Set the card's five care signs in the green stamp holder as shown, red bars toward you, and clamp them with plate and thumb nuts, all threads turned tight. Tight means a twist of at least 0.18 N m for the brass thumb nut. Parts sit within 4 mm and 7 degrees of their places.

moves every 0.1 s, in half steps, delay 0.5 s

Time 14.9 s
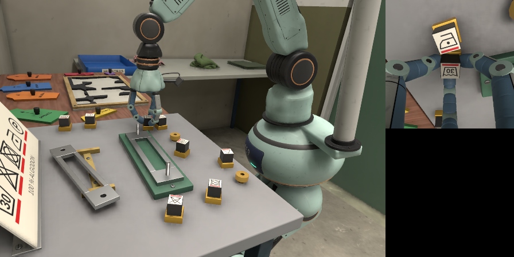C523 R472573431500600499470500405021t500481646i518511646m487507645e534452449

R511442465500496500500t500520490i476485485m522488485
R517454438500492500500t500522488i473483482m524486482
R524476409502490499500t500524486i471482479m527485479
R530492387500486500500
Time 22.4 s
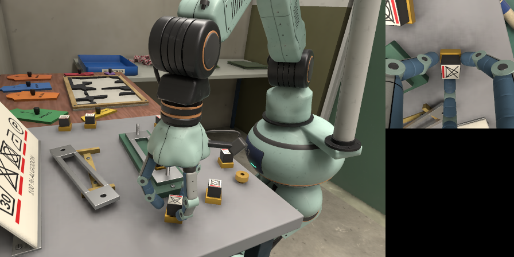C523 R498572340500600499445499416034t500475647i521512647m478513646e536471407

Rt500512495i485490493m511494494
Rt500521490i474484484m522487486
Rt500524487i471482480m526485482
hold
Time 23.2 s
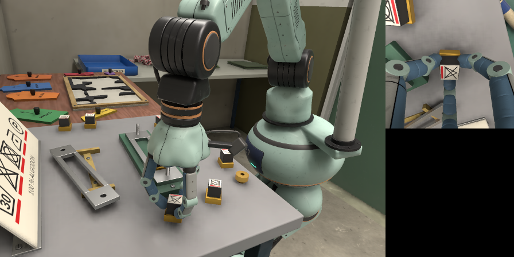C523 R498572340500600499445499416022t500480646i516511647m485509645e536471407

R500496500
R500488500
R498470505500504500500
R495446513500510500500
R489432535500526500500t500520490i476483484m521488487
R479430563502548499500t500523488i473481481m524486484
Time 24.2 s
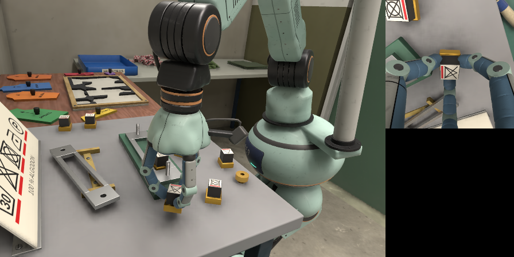C523 R497566341500600499442499418022t500480646i516511647m485509645e537468410

R473504584502564499500
R482512558502544499500
R489526531502526499500
R496542511
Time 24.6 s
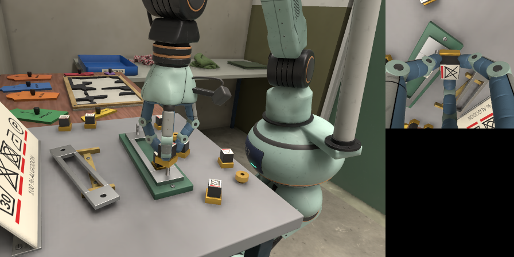C523 R491555359500600499412500453021t500480646i516511646m485508645e539458423

R501544502
R500530500
R500514500i470478476
hold
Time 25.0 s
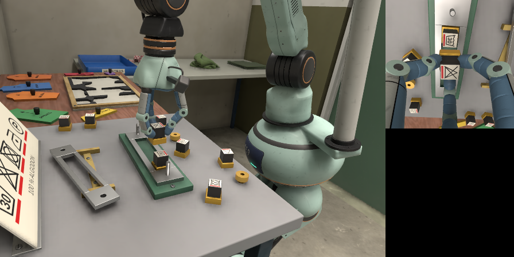C523 R485556377500600499400500501021t500481646i516511646m485508645e539454432

hold
hold
hold
R499502498498498501500
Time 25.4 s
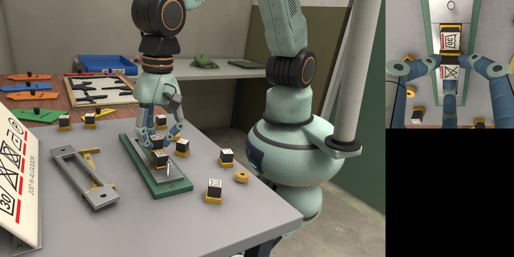C523 R485564378500600500400501505021t500481646i516511646m485508645e537456431

R499504498496496502500
R500508500496496500500
R500508500
R500510500
R500510500
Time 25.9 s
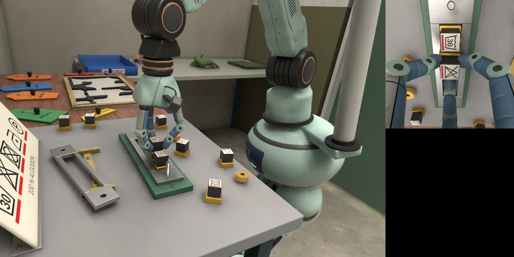C523 R485564378500600499400500505021t500481646i516510646m486508645e537456431

R500510500
R499510498
R499508498
hold
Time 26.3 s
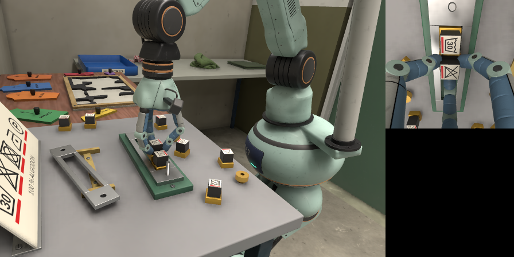C523 R485566378500600497400500502021t500481646i516510646m486508645e536456431

R502500499
Rt501526485i470477475m527484480
hold
hold
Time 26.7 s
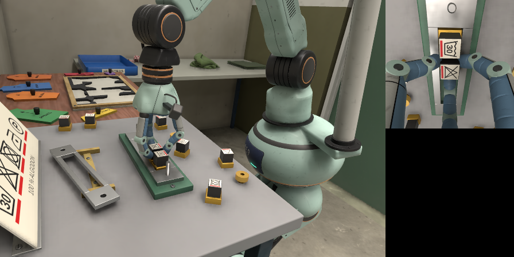C523 R485569378500600497400500502021t500481646i516510646m486508645e535457430

Rt500516492i480485488m517490490
Rt500503499i496497499m503498499
Rt500498500i501501500m499501500
Rt500497500i503502500m497502500
Rt500493500i507504500m493504500
Rt500490500i510504499m490506500
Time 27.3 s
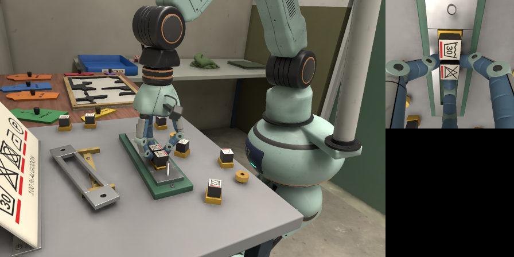C523 R485569378500600497400500502021t500480646i516510646m486508645e535457430

Rt500494500i507503500m492505501
Ri503501500
R500498500
R500490500
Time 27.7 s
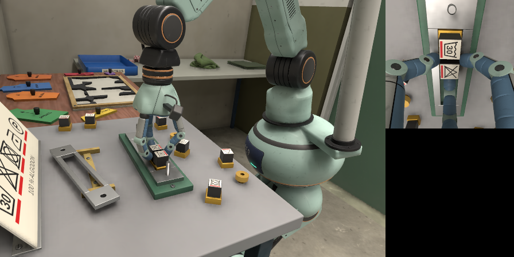C523 R485569378500600497400500502028t500477646i519512647m483510646e535457430

R500476500
R500456500
R505446496
R516458487
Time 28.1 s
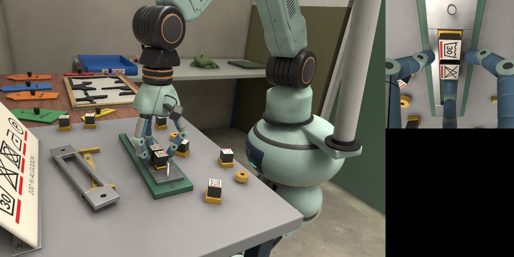C523 R485569378500600497400500502045t500469647i526515647m474515646e535457430

R534478472500502500500
R558500453502506499500
R580516437502508499500
R595528426503508501500
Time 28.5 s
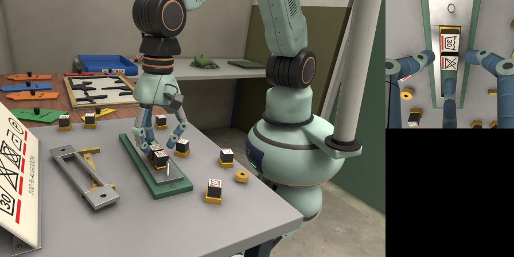C523 R485562378500600497400500502045t500469647i526515647m474515647e537455431

R592528430503506501500
R580518439502506499500
R562506451
R536500472499502498500
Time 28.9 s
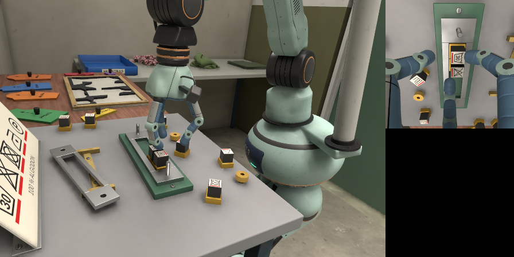C523 R494559370500600498400500505045t500469646i526515647m474515647e541453431

R516500487
hold
hold
hold
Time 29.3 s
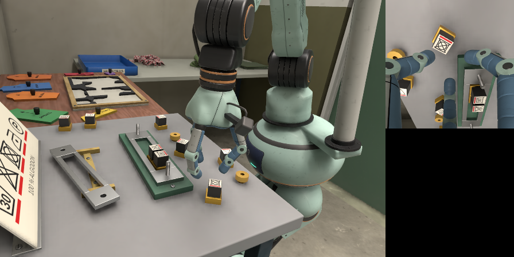C523 R513563356499600500401500510045t500469647i526515647m474515647e545455422

hold
hold
R500508500
R500518500
R500532500500502500500
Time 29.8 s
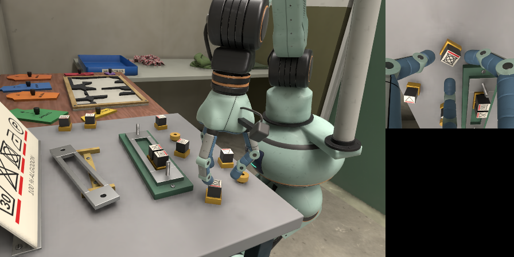C523 R516563353500600499401500511045t500469647i526515647m474515647e547456420

R500542500
R500536500
R500520500
R501508502
hold
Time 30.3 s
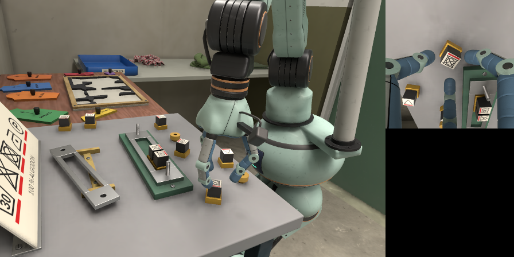C523 R516566353500600499401500511045t500469647i526515647m474515647e546456420

hold
hold
Rt500505500i495497500m504497500
hold
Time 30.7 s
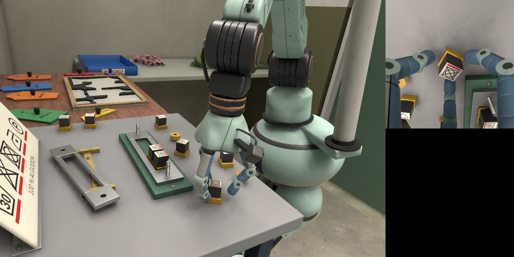C523 R516572353500600499401500512045t500469647i526515647m474515647e545458417

Rt500505500i495497500m504497500
Rt500505500i495497500m504498500
Rt500505500i495497500m504498500
Rt500505500i495497500m505498500
Rt500505500i495497499m505498500
Rt500505500i499500499m500500499
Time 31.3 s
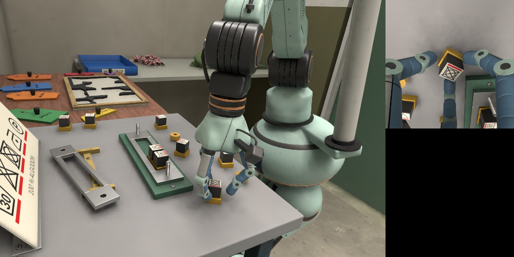C523 R516572353500600499401500512038t500473646i523514647m476513647e545458417

Rt500501500i497499499m502499499
Rt500509495i485492492m514492493
Rt500518490i473484483m527485484
Rt500524485i467481475m534482476
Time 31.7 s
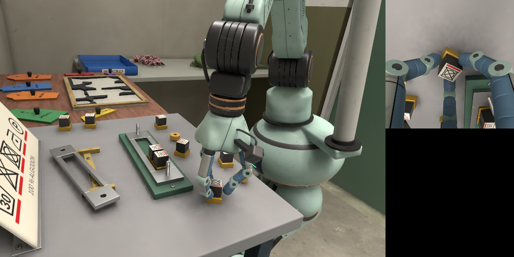C523 R516572353500600499401500512028t500479646i519511647m480511647e545458417

hold
Ri468483476m532483477
Rt500522487
hold
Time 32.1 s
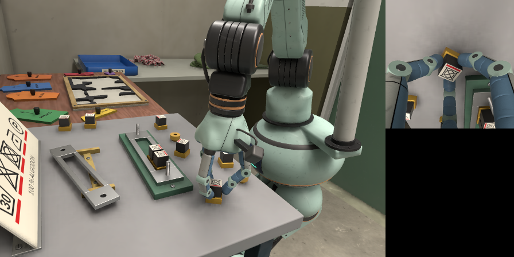C523 R516572353500600499401500512024t500482646i517510647m481510647e545458417

hold
R496492502500496500500
R493484505500488500500
R484462513500472500500
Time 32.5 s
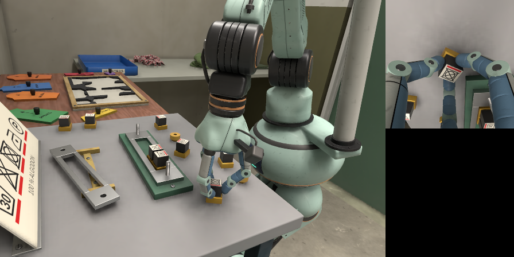C523 R516572353500600499401500512020t500484645i516508646m482509646e545458417

R474442525500454500500i467484477m533484477
R462432534500436500500
R457436541500424500500
R453454542500416500500
R450472546501412502500
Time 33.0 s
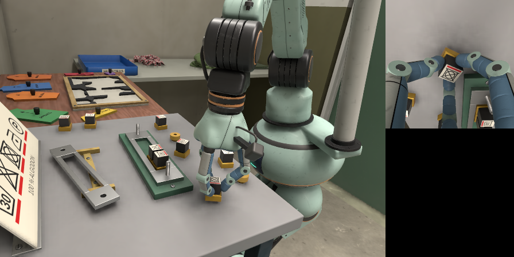C523 R515571353500600499400500508020t500484645i516508646m482509646e545458418

R450488546503412501500
R451498543502414499500
R451500543500414500500
R450500546500412500500
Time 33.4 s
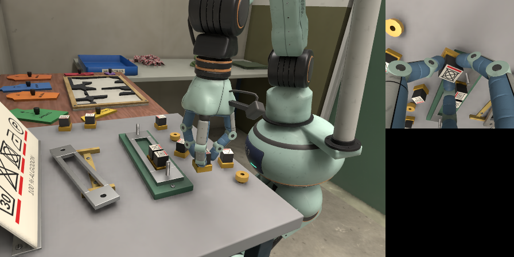C523 R508558360500600499407500464020t500484645i516509646m482509646e546453426

R452500545501412502500
R451500543501414502500
R456498539500422500500
R464502533500434500500t500521488i466485476
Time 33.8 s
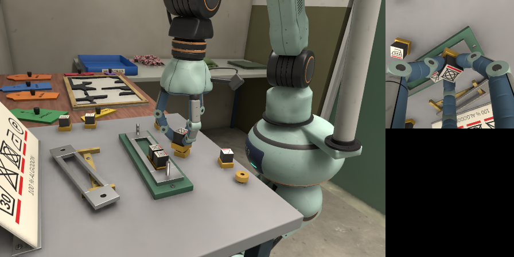C523 R498554370500600499447500415020t500484645i516509646m482509646e544452431

R475512524501454502500
R486522513501474502500
R493536505500488500500m534485476
R498542501
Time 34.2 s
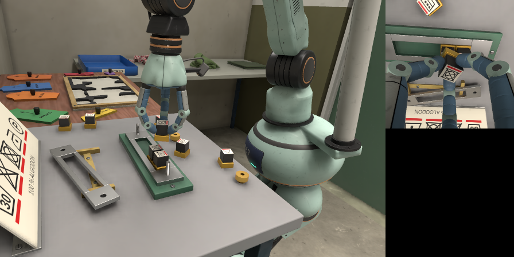C523 R487554380500600499509499400020t500484645i516509646m482509646e541452435

R502534499
R502520499
hold
hold
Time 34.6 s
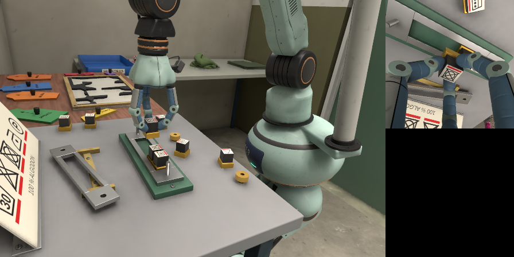C523 R481557385500600499544500410020t500484645i516509646m482509646e538453435

hold
R501500502
R501502502497500499500
R500506500495502498500
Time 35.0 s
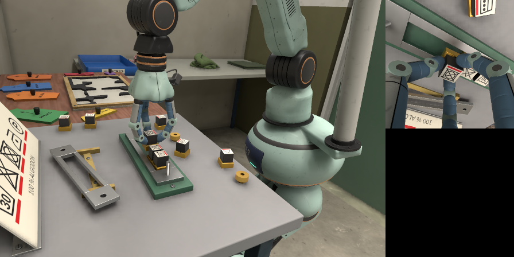C523 R481564385500600499545499411020t500485645i516509646m482510646e536455434

R500508500493502499500
R501510502
R503510501
R502510499
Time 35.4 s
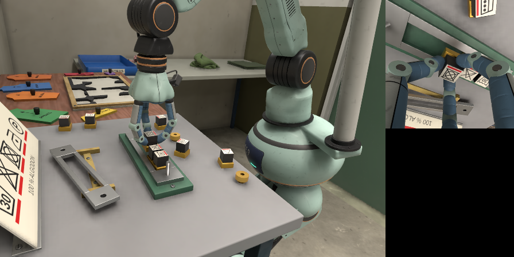C523 R481564385500600499545499411020t500485645i516509646m482510646e536455434

R500510500
R500510500
R502508499
R501504497
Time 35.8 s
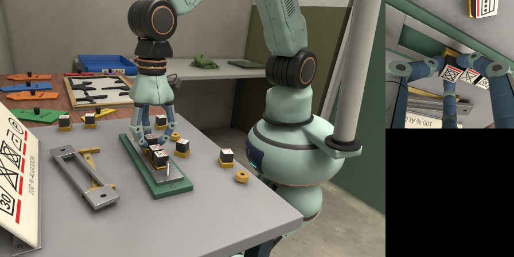C523 R481566385501600496544496410020t500485645i516509646m482510646e535455434

Rt500520489m535485475
hold
hold
R500500500t500510495i481492490m520492490
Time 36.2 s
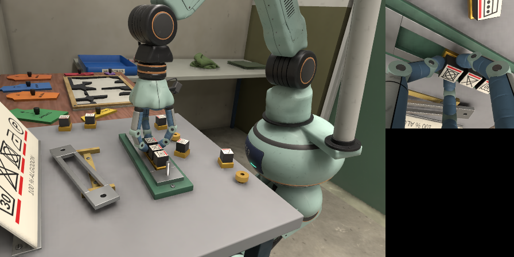C523 R481569385501600496544496410020t500485645i516509646m482510646e535456434

Rt500500499i499500500m500499500
Rt500498500i502501500m498501500
Rt500496500i503502500m497502500
Rt500490501i508505500m493505500
Rt500489501i509506500m492506500
Ri506504500m496503500
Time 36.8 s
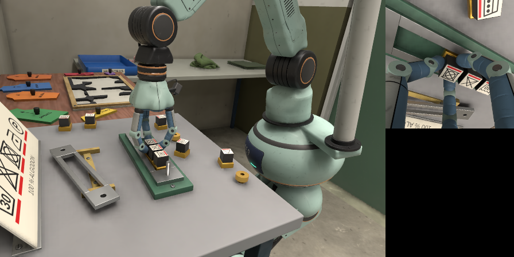C523 R481569385501600496544496410021t500484645i517509646m482510646e534456433

Ri502502500
R500496500
R500486500
R501472502500502500500
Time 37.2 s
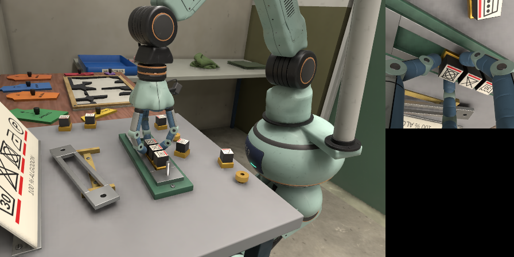C523 R481569385501600496544496410035t500476646i522512647m476513647e534456433

R501458506500504500500
R500460524500514500500
R501476552502530499500
R501492582504548498500
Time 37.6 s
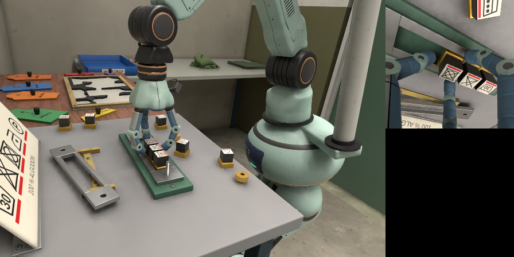C523 R481568385501600496544496410044t500471646i526515647m474515647e535456433

R502498610504564498500
R501502624504570498500
R503508627504574498500
R503512618504568498500
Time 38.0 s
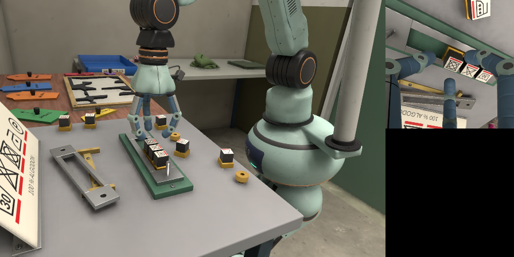C523 R481561389500600496537496407044t500470646i526515647m474515647e538453437

R501514604504560500500
R500512576504544500500
R500506541504524500500
R501502517504510498500
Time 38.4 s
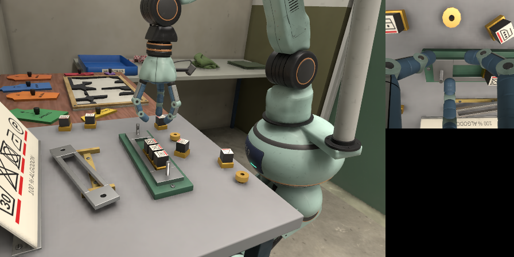C523 R482561413500600497490497401044t500470646i526515647m474515647e543448446

R500500504502504499500
hold
hold
hold
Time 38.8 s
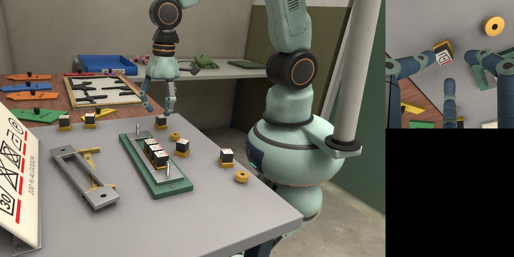C523 R482563432500600499453499412044t500470646i526515647m474515647e546446453

hold
R500508500
R500518500
R500534500
R500542500
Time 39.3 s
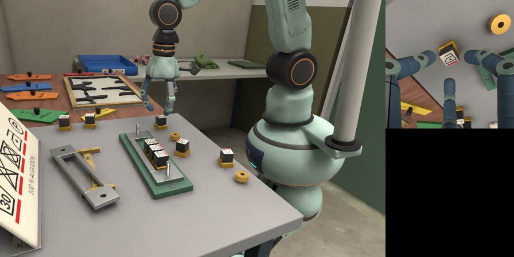C523 R482563434500600500450500413044t500470646i526515647m474515647e547446453

R500534500
R500520500
R500508500
R500502500
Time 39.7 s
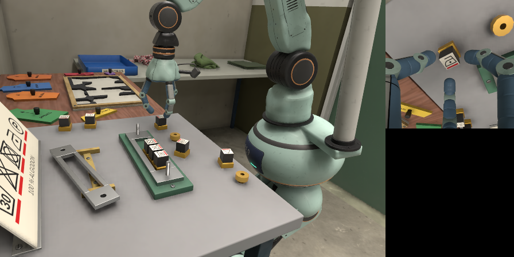C523 R482566433500600500450500413044t500470646i526515647m474515647e545446453

hold
hold
Rt500504501i496497500m504498500
hold
